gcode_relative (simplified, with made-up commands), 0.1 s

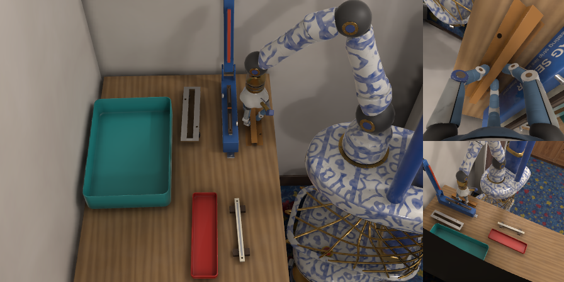R 433 -1 21, 1 0 -100, 94 33 1, 27, tips 0 -17 148, 19 14 149, -20 14 150. Camera 159 1132 1448, 21 -56 -80, -94 -33 -2

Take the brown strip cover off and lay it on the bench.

G91 G1 X0.0 Y0.0 Z0.0 A0.0 B0.0 C0.0 S11.9
M100 (thumb) 0.0 -4.8 2.5
M100 (index) 1.8 3.1 0.2
M100 (middle) -1.0 2.7 0.1
